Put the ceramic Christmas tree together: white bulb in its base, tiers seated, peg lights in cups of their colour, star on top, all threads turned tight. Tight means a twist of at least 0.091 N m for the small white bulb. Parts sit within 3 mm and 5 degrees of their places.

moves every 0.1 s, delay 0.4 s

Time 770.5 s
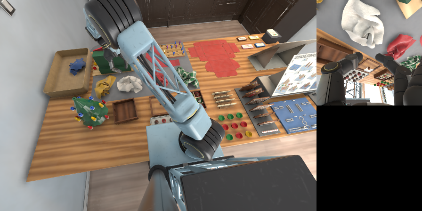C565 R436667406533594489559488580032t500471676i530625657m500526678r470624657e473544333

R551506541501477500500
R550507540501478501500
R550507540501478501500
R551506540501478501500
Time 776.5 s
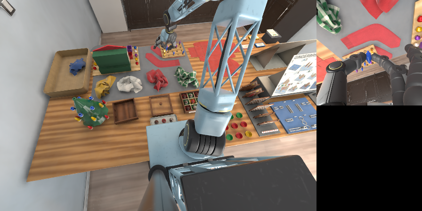C565 R512659447496596529405488527010t500481675i530595676m500514677r470597676e549521341

R456484449499496500500
R456485449499496500500
R456485450499497500500
R456485450499497500500
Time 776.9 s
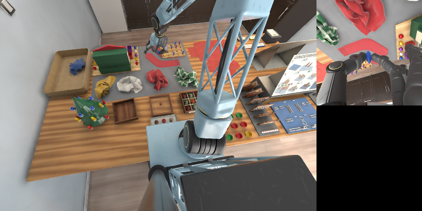C565 R494652427495596529404488523010t500481675i530595676m500514677r470597676e541512327

R455485450499496500500
R455486450499496501500
R455486451499496501500e493493477
R455487450499496500500e493495480
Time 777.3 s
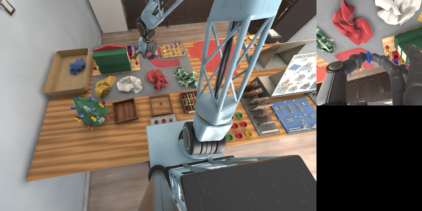C565 R475645404494596528402488518010t500481675i530595676m500514677r470597676e535506314

R455486451499497500500
R454487451499497500500
R454488451499496500500
R454489451499496500500
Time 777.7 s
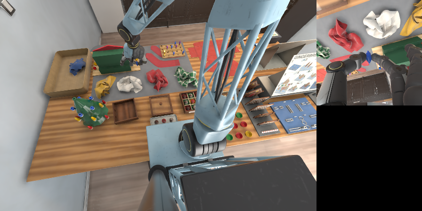C565 R456639383492596528402488513010t500481675i530595676m500514677r470597676e531503303

R453489452499497500500
R452489452500497501500
R452491452500496501500
R452492452500496500500
